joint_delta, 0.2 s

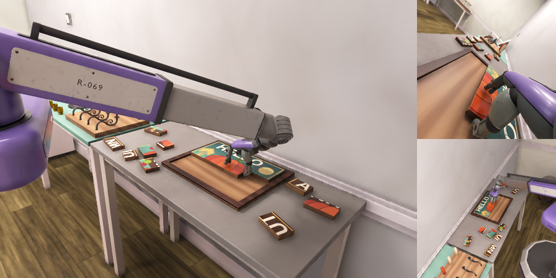R joints -2 70 250 45 -88 -119, 678 159 766, -3 18 -98, -35 92 18, 69, tips 15 6 122, 23 89 123, 6 89 123, -8 32 78, -19 32 71. Torso joints 692. Base. Camera 230 -632 1258, 36 84 -40, 92 -39 2

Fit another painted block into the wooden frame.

R495515492497485506501i500499500m500500500r500500500l500500499 B500500500
